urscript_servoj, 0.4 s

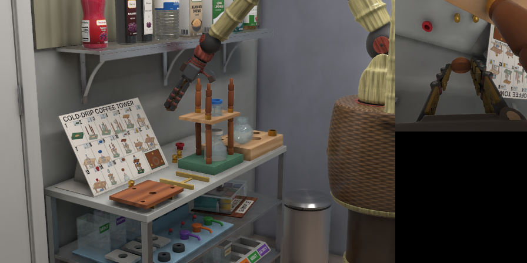R joints 4 31 34 71 42 17 -58, 828 2 224, 51 16 -84, -29 96 0, 46. Torso joints 277. Base. Camera -282 1963 657, 44 -87 -24, -89 -45 0
servoj([0.0649, 0.5454, 0.5911, 1.2440, 0.7249, 0.2918, -1.0055])
rq_move(166)
set_torso([0.277])
set_base([0.000, 0.000, 0.0000])

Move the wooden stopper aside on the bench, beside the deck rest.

servoj([-0.0675, 0.6515, 0.3290, 1.3862, 0.0263, 0.3696, -0.0346])
rq_move(184)
set_base([0.000, 0.000, -0.0001])
